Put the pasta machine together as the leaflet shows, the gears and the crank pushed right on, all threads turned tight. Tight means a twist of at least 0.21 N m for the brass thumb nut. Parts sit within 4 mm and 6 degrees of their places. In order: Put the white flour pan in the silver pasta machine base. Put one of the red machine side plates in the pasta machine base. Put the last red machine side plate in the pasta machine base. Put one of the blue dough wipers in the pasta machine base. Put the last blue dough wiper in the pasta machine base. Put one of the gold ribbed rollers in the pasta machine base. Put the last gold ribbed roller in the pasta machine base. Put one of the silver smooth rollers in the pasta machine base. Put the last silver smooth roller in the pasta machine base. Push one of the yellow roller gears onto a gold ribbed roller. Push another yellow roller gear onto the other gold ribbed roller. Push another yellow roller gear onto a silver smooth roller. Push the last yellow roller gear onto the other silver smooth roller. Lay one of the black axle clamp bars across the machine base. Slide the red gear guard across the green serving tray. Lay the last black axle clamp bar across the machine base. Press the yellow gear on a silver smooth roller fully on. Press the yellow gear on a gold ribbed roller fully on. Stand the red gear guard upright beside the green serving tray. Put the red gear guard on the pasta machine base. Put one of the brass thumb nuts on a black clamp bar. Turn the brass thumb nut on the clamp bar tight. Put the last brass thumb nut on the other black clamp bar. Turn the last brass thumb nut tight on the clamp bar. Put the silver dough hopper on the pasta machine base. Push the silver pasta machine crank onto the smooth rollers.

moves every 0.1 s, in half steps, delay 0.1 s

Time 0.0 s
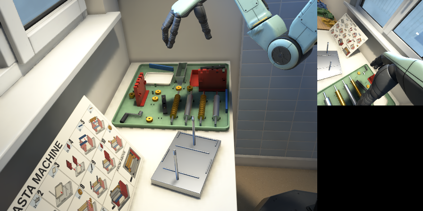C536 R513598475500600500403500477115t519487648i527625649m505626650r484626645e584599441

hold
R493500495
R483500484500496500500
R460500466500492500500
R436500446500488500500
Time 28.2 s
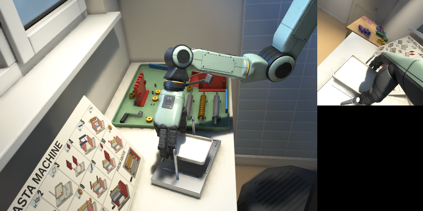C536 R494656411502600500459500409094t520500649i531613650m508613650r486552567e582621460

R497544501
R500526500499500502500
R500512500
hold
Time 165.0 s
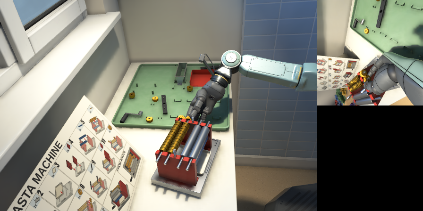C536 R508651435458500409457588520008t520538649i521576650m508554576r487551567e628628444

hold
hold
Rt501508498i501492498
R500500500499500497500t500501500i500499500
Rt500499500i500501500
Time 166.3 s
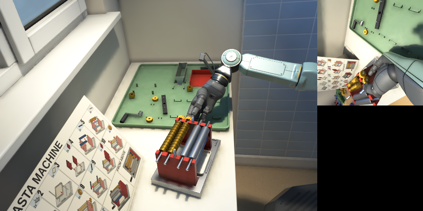C536 R509651438457500409458588520018t520530649i520583650m508553581r487549572e628628445

R490500565525496493500t500502500m499499504r500500504
R475500567537494489500m499500503r500500503
R462500567544492488500r500500502
R456500564548492487500m500501502
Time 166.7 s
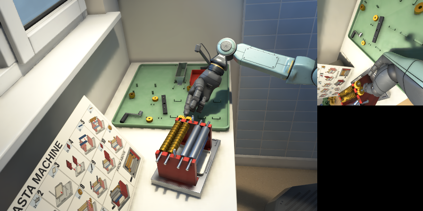C536 R508652451461520410461585535015t519532649i520581650m508551587r487548579e621626450

R456500564551492486500m500501501
R456500564550492484500m500501501
R455500562549492486500
R455500562551492486500
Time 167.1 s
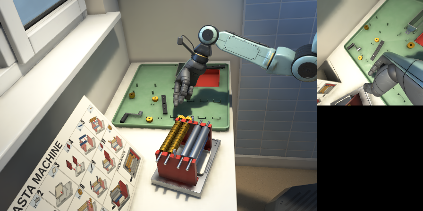C536 R499653466471554421466571562015t520532649i520581650m508552589r487548580e606620456

R456502560551492486500
R454502559551492486500
R454504559551492486500
R457504558551492486500
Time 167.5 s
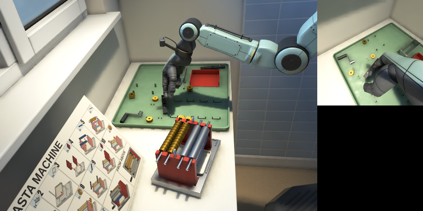C536 R489655481483582446468547582015t520532649i520581650m508552589r487548580e592613458

R457506558551492486500
R458508556550492488500
R460512551548492489500
R466518540538494492500
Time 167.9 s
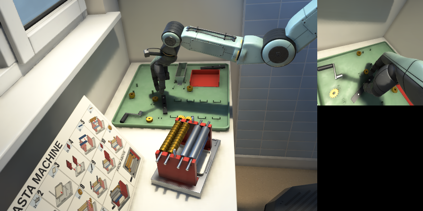C536 R480657496495598479466518592015t520532649i520581650m508552589r487548580e580604457

R476522527526496494500
R488520514516498498500
R496516505
R500510500
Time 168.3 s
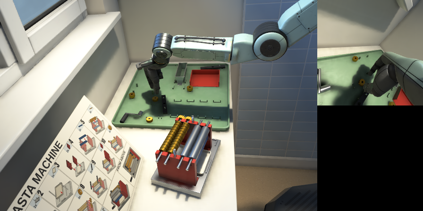C536 R475661504501600499463501593015t520532649i520581650m508552589r487548580e573598456

hold
hold
hold
hold
R500512500
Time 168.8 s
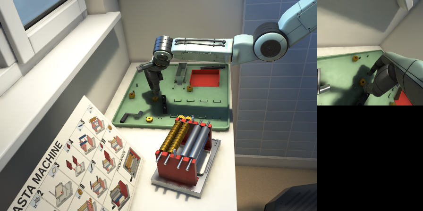C536 R475662504500600500463500593015t520532649i520581650m508552589r487548580e574599456

R500526500
R500540500
R501546498t500501500i500497500
R501536498t500504500i500494500
